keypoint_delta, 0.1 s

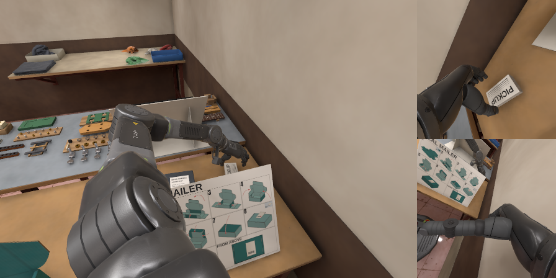R 326 313 32, 0 100 -1, -15 1 99, 41, tips 111 -14 64, 20 42 64, 5 42 63, -10 38 59, -22 37 55. L 107 629 635, -1 97 25, -100 0 -4, 79, tips 15 0 125, 21 -94 126, 4 -94 125, -12 -95 122, -27 -92 108. Base. Head 62 38. Camera 1485, 0 61 79, 100 0 0

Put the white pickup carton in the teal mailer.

R500500500499500505501500496t500499500i500500500m500500500r500499500l500500500 L499541498502498502493500503t500500500i501500499m500500500r500500500l500496498 B500500500
